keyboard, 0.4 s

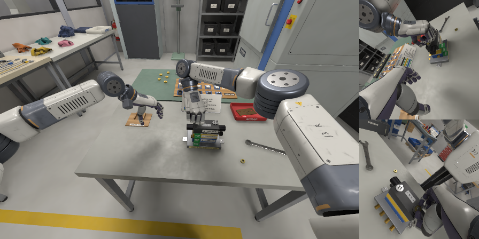R 75 410 428, 0 100 0, 28 0 -96, 5, tips 17 32 107, 18 61 108, 6 43 74, -10 41 66, -22 39 60. L -125 405 439, 0 100 0, -85 0 -53, 71, tips 15 -4 125, 21 -89 126, 4 -89 126, -12 -90 122, -28 -92 108. Base. Head -2 43. Camera 534, 0 68 73, 100 0 0

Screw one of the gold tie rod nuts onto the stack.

R> w2 e37 x5 thumb 0 7 -5 index 1 -8 -4 middle 0 0 -4 ring 0 0 -4 little 1 1 -5
